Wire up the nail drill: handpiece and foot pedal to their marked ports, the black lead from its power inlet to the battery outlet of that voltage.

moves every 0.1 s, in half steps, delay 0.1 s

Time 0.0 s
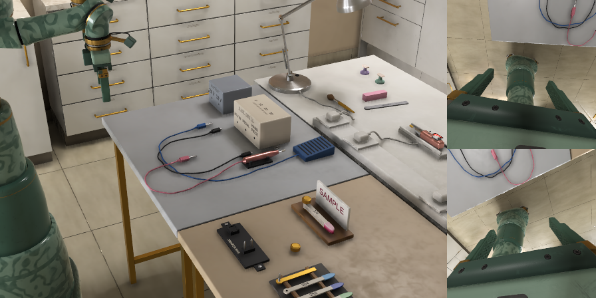C530 R412683640500600500526500403110e343631617 L390676704500600500528500404110e321630724

hold
Re505500490
Re509502473
Re513502465
R499498498
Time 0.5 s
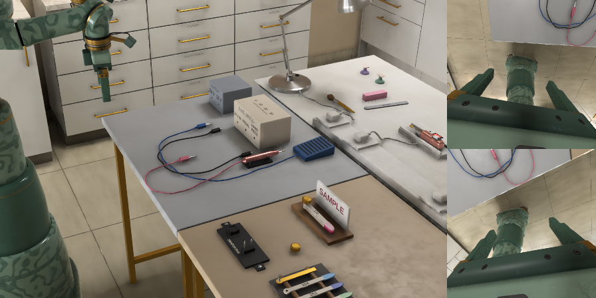C530 R412683640501600500526500404110e344631614 L390677705500600500528500404110e321630724

hold
R498500501
hold
hold
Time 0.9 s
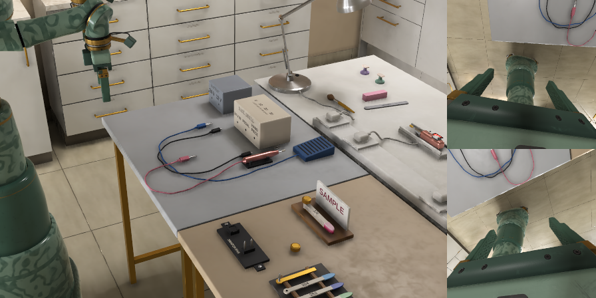C530 R412683640501600500526500404110e345631612 L390677705500600500528500404110e321630724

hold
B501500498
B504499495
B507498491
B510497486
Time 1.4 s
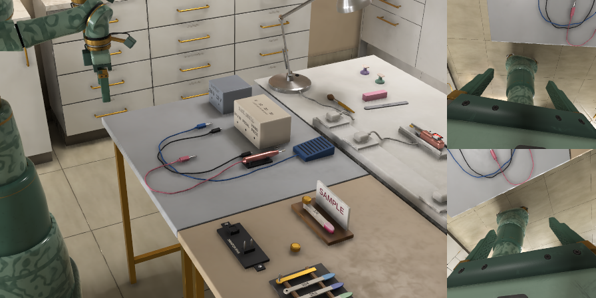C530 R412683639501600500526500403110e346631611 L390676704500600500527500404110e322630724

B513497481
B517496477
B519495474
B522494470
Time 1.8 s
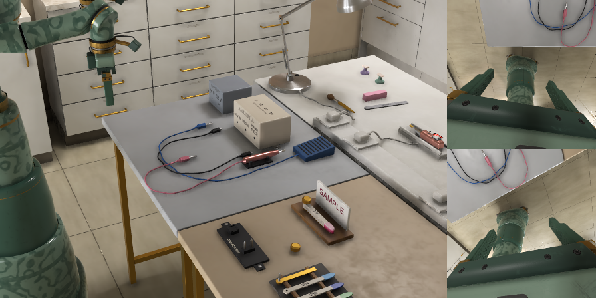C530 R417683633501600500520500402110e349631610 L399676700500600500522500402110e331630723

B524494466
B526493463
B528492461
B529492460
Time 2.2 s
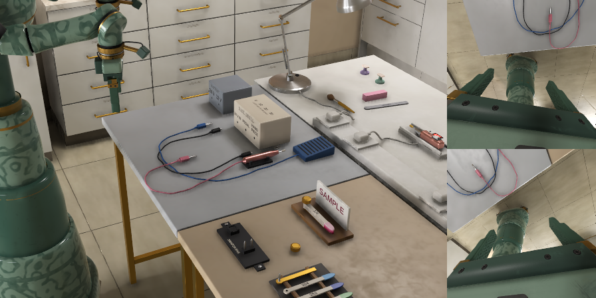C530 R424683623501600500510500400110e354631606 L413676691500600500511500401110e348630721

B531492458
B531491457
B532491455
B532491455
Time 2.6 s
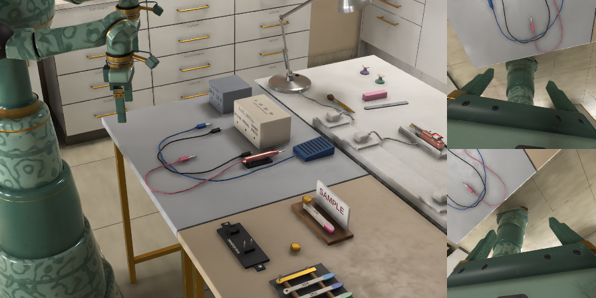C530 R432683608501600500497500400110e360631601 L429677677500600500499500400110e369630715

B532491456
B531492457
B529492459
B528492461
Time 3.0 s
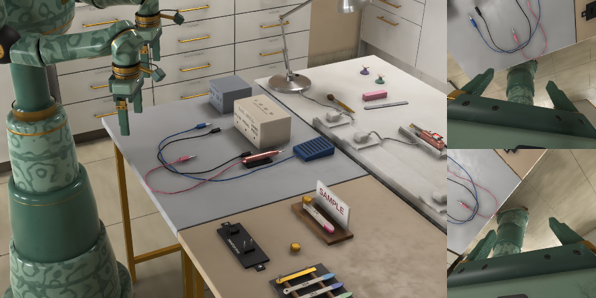C530 R438683592501600500483500401110e365631595 L445677660500600500485500401110e390630707

B527493463
B525493466
B522494469
B520495472
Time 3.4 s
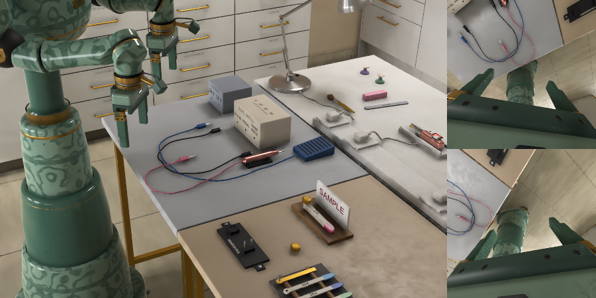C530 R441683578501600500472500404110e369631589 L456677645500600500474500404110e407630697

B518496476
B515496480
B511497484
B508498489
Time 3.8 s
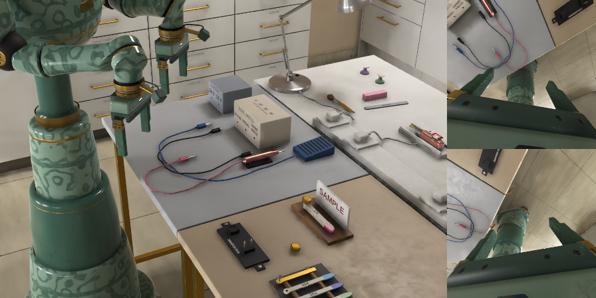C530 R443683568501600500465500406110e372631585 L462677634500600500466500406110e417630690

B505499494
hold
hold
hold
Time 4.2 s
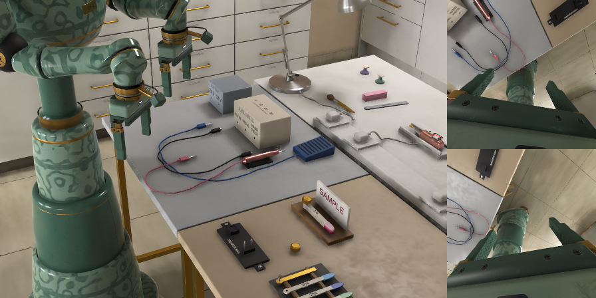C530 R443683565501600500463500407110e372631584 L464677631500600500464500407110e420630688

hold
hold
R500502500 L500500500
R500508500e500508500 L500508500e500508500
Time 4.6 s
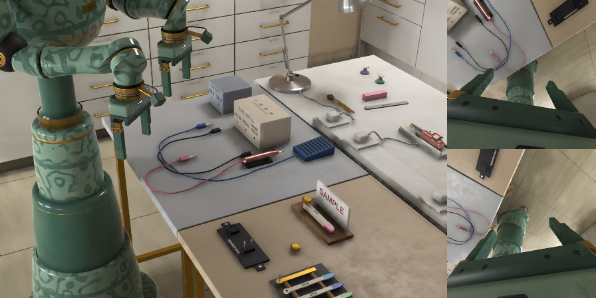C530 R443683566501600500463500407110e372631584 L464677631500600500464500407110e420630688

R500518500e500522500 L498520501e500522500
R498530501e500534500 L500532500e500534500
R500542500e500540500 L500542500e500540500
R500552500e499542496 L500550500e501542504
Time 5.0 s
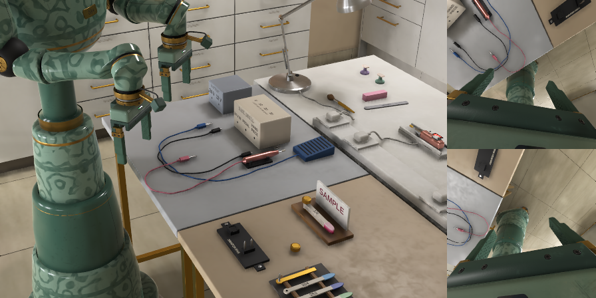C530 R443687566501600500463500407110e372636583 L464681631500600500464500407110e420634688

R500550500e499542496 L500550500e501542504
R498542501e500542500 L501542502e501542502
R498540501e500540500 L501540502e501540502
R500538500e500540500 L498540501e500540500
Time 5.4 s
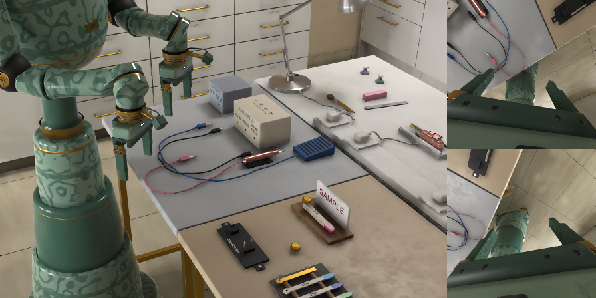C530 R443698566501600500463500407110e372645583 L464692631500600500464500407110e421643688

R500538500e500540500 L498538501e499540498
R501540502e500540500 L500538500e500540500
R500540500e500540500 L500538500e500540500
R500538500e500540500 L500538500e499540498
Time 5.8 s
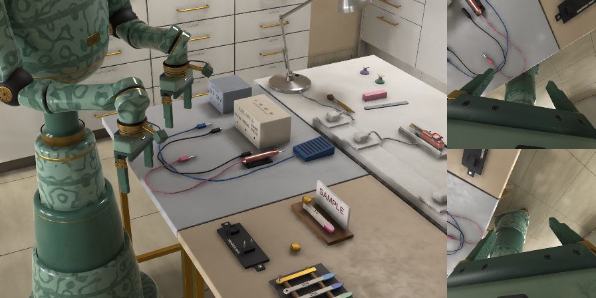C530 R443708566501600500463500407110e372654583 L464701631500600500464500407110e421652688

R498538501e500540500 L500540500e500540500
R498538501e501540502 L500540500e500540500
R500538500e500540500 L498538501e500540500
R500538500e500540500 L498536501e500540500
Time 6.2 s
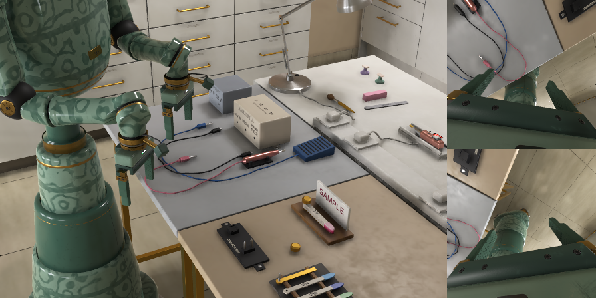C530 R443716566501600500463500407110e372663583 L464710631500600500464500407110e421661688

R500530500e501540504 L500532500e499540498
R500518500e502534506 L500520500e496534495
hold
hold
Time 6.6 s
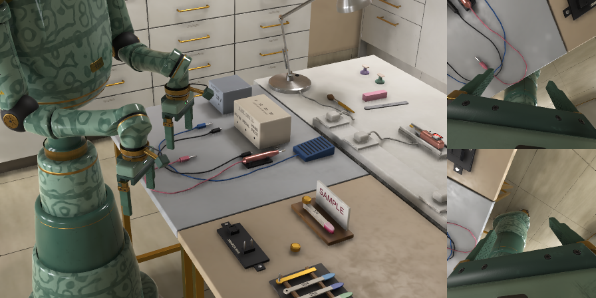C530 R443723566501600500463500407110e372671584 L464716631500600500464500407110e420670688

hold
hold
L501502502500500500490
L498506507499496498500
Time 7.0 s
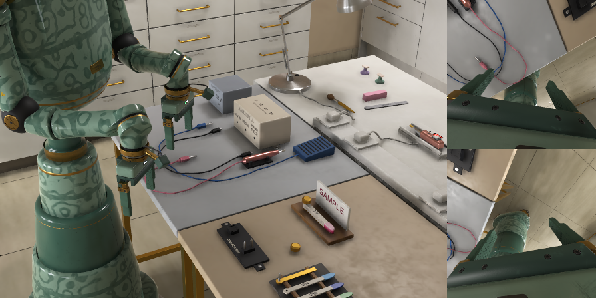C530 R443723566501600500463500407110e372672584 L464716631500600500464500407110e420670688

L497512516499490496467
L496524529497480493500
L497536542496470491475
L496550557497462486500
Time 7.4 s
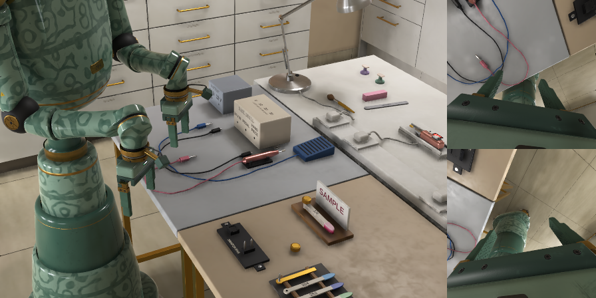C530 R443723565501600500463500407110e372672584 L463720635503600499472500404075e418671692

L494558569497456482490
L493562577499452481500
L492564580501450480500e464498556
L491564578504450482500e466496545
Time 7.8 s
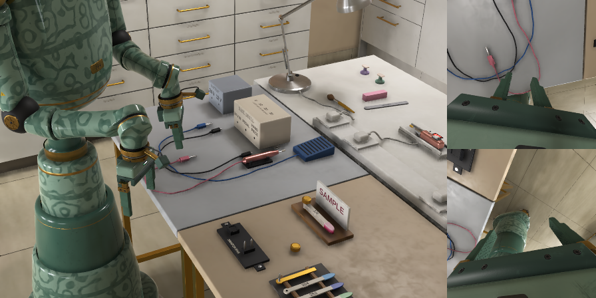C530 R443723566501600500463500407110e372672584 L462732649516599501505500400039e410672706

L492560576506452481500e467496532
L492552565504460483500
L494540552504468488500
L494526536503478492500
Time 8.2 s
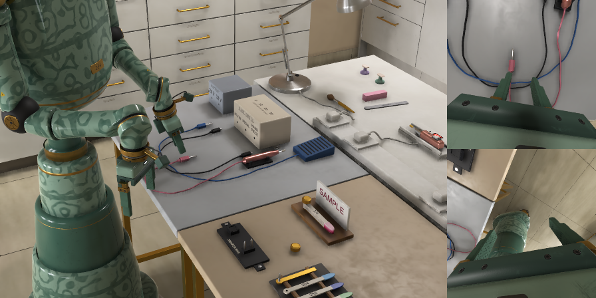C530 R443723566501600500463500407110e372672584 L461745666527596511540500408039e403671713

L496516523502486495500
L498508511
L499502503502498499500
L500500500
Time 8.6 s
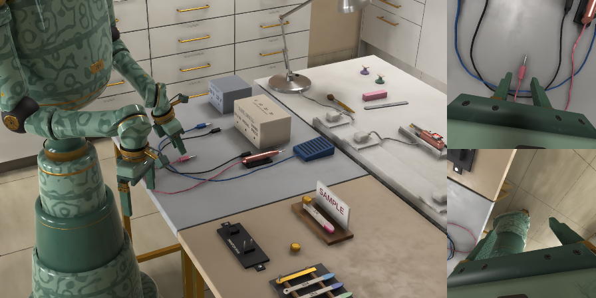C530 R443723566501600500463500407110e372672584 L460749671529594516550500414039e401671714

hold
hold
L502506499
L504512500
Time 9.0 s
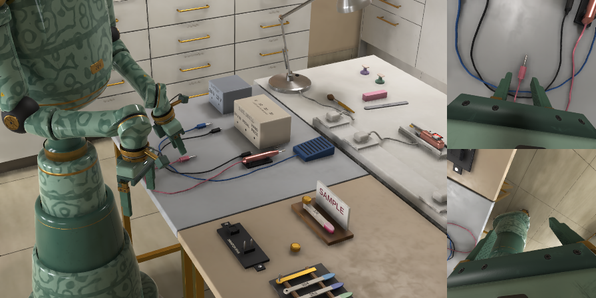C530 R443723566501600500463500407110e372672584 L460749671529594517551500414039e401671713

L508516503500502500500
L510518503
L508518503500502500500
L505514502
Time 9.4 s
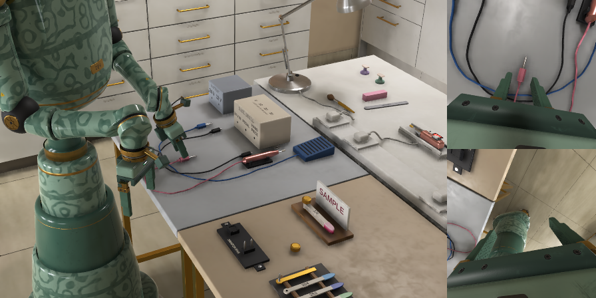C530 R443723566501600500463500407110e372672584 L462753672529594517550500413039e403671713

L503508501
hold
hold
L500500500
L500504500
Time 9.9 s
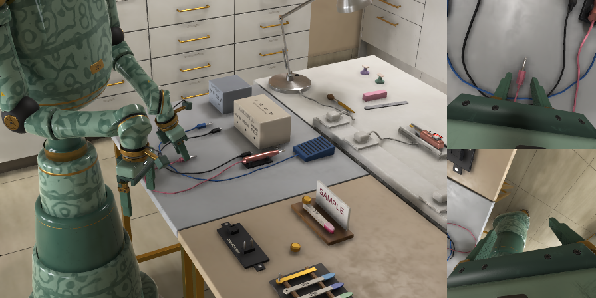C530 R443723566501600500463500407110e372672584 L462755672529594517549500413039e405671712

L500508500
L499510498498500501500
L499508498
L498508501
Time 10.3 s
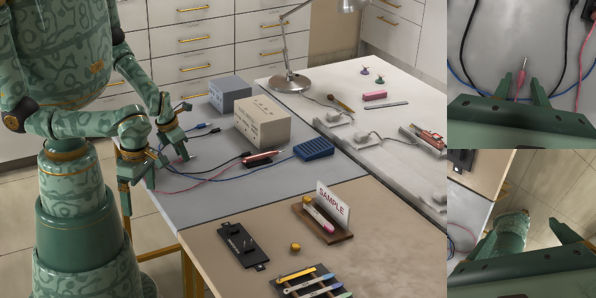C530 R443723566501600500463500407110e372672584 L462757672529594516549500413039e405672712

L498508501
L500506500
L500506500
L500506500
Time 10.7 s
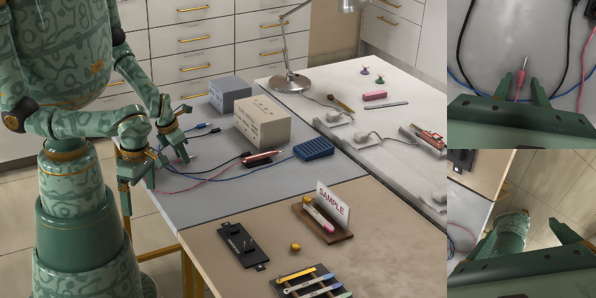C530 R443723566501600500463500407110e372672584 L462758672529594516549500413039e406672711

L500504500
L500504500
L500504500
L500500500
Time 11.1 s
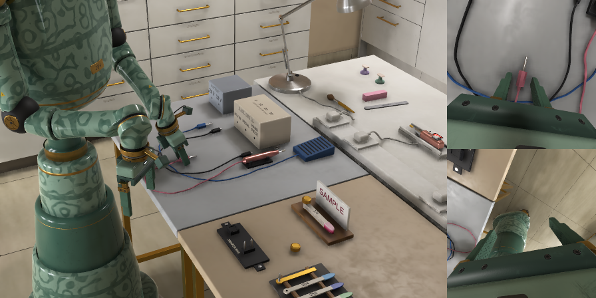C530 R443723566501600500463500407110e372672584 L462760672529594516549500413040e406672711

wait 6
L500498500
L500498500499500498460
hold
hold
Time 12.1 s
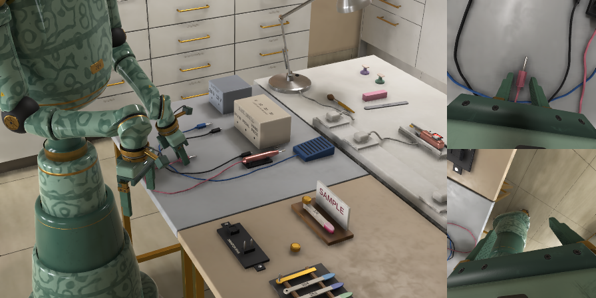C530 R443723566501600500463500407110e372672584 L462760672529594516549499413019e406672711

hold
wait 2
L500492500
L505486502500502500500
L522480507
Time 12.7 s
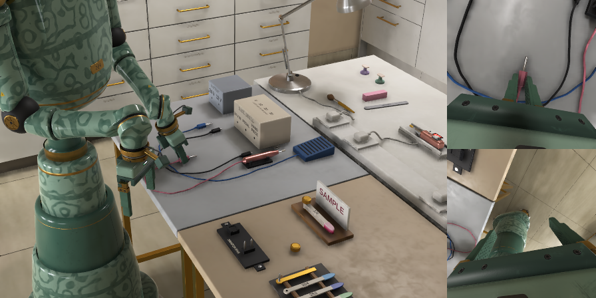C530 R443723566501600500463500407110e372672584 L462759672530594516549499413015e406672711

L541478512500502500500
L563480521500504500500
L583484527502504499500
L597490532500504500500
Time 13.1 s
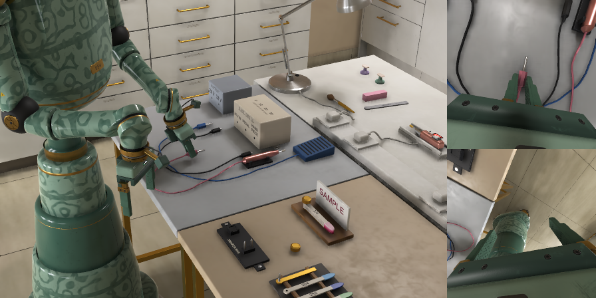C530 R443723566501600500463500407110e372672584 L471755675530594515547499412015e410671713

L604494531500504500500e578486503
L599496531500504500500
L589500531500504500500
L573502528
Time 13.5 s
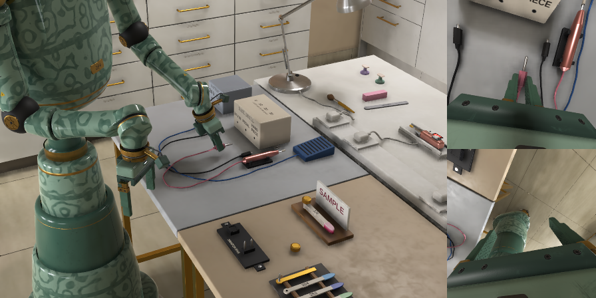C530 R443723566501600500463500407110e372672584 L493753682531594515545500411015e426669713

L552502519499502498500
L533502513
L516502509
L506502504
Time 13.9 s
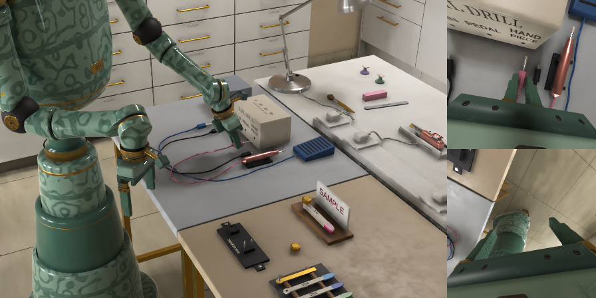C530 R443723566501600500463500407110e372672584 L506754687531594514543499410015e436666711

hold
hold
hold
L501498502
L500498506
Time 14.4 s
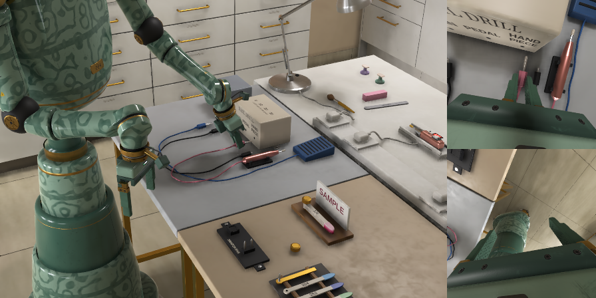C530 R443723566501600500463500407110e372672584 L507755687532594514543499410015e436665710

L502498510
L502498512
L502498510
L502500510
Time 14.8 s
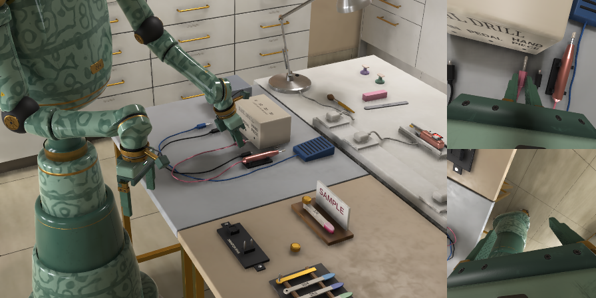C530 R443723566501600500463500407110e372672584 L507754689532594514543499410015e436665712

L503500507
L502498506
L504498505
L507500506
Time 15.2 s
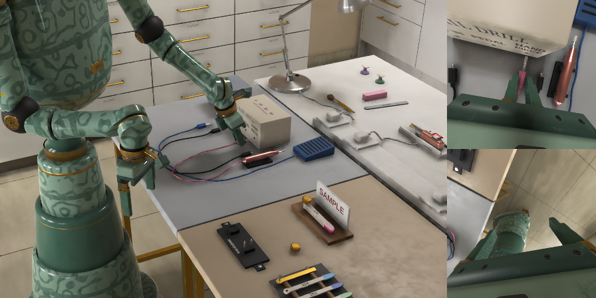C530 R443723566501600500463500407110e372672584 L508754691532594514543499410015e437665712

L508500505
L510498503
L510498503
L512500504
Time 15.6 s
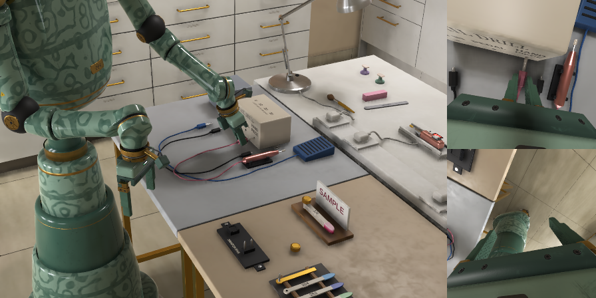C530 R443723566501600500463500407110e372672584 L509754692531594514544499410015e438664712

L513500506
L510500505
L510500505500502500500
L510500505
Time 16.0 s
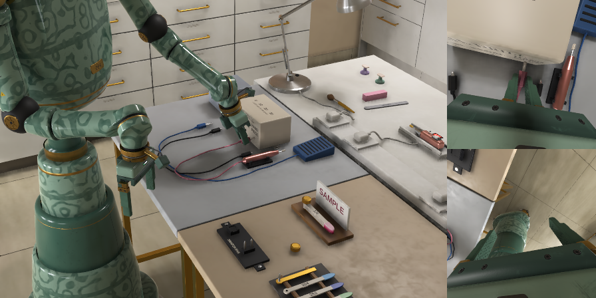C530 R443723566501600500463500407110e372672584 L512754693531594514544499410015e440664711

L513500506
L513500506
L512500504
L515500505
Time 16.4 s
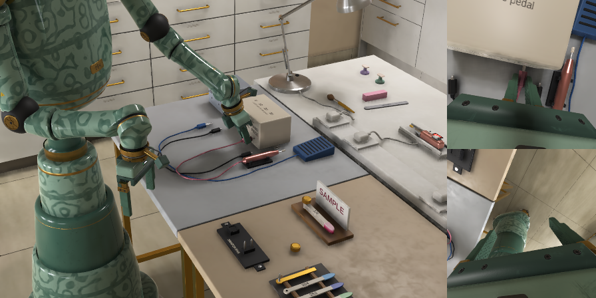C530 R442723566501600500463500407110e372672584 L513754693531594514543499410015e441663711

L518500508
L521500509
L521500509
L517500506
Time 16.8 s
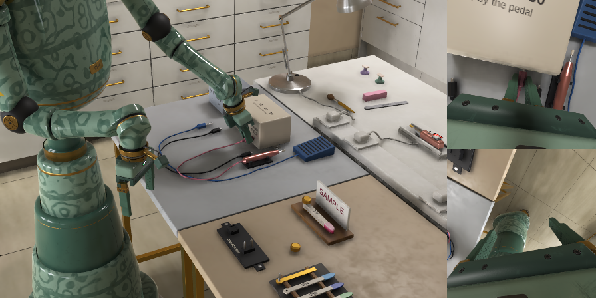C530 R442723565501600500463500407110e372672584 L515754694531594514543499410015e443662710

L515500505
hold
hold
L510500503
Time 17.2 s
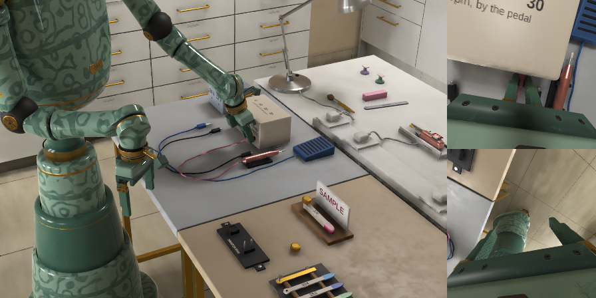C530 R442723565501600500463500407110e372672584 L516754695531594514543500410015e444662709

L504500500
L499500498
L497500497
hold
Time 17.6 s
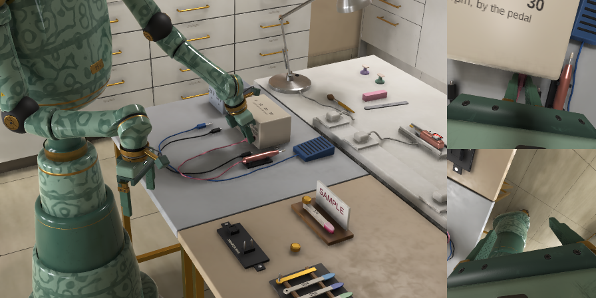C530 R443723566501600500463500407110e372672584 L516754695531594515543500410015e443662710

hold
L499500498500500500525
hold
L500500500
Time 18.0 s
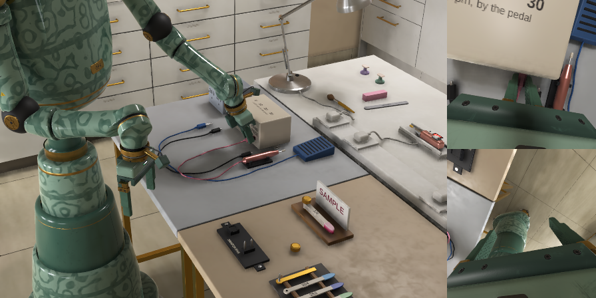C530 R443723566501600500463500407110e372672584 L516754695532594515543499410027e443662710

hold
hold
L500498500
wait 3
L495494498
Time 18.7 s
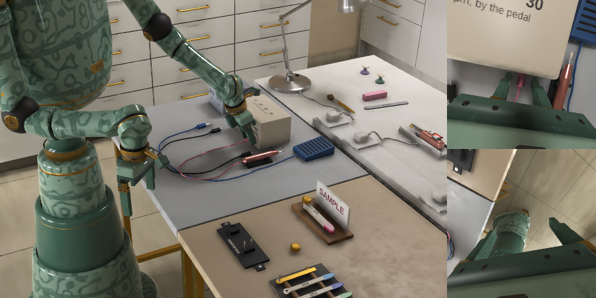C530 R443723566501600500463500407110e372672584 L516754694532594515543499410040e443662710

L490486495
L478474493
L470464494500498500500
L458460503e460508547
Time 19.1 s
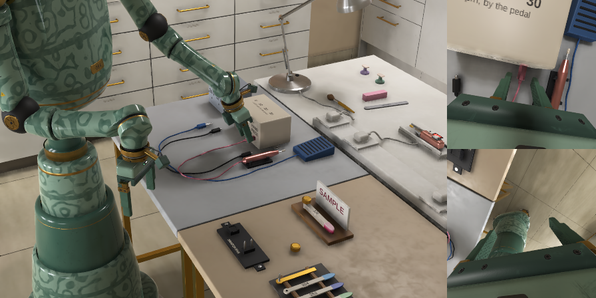C530 R443723566501600500463500407110e372672584 L512750693532594514543499410040e440663713

L447464513501496502500
L436476535501496502500
L431492556500496500500
L426510571500496500500
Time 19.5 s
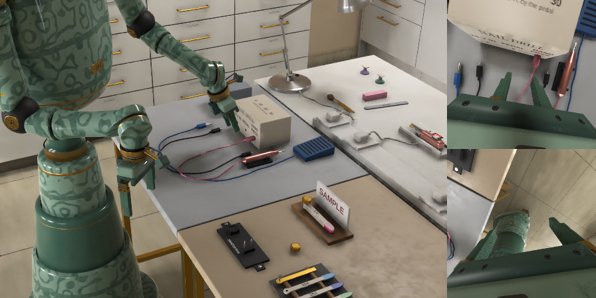C530 R443723565501600500463500407110e372672584 L500743698531594515545500411040e429665724

L426520577501496502500
L423522578501496502500e447474565
L424520576500496500500e451470563
L431514567500496500500
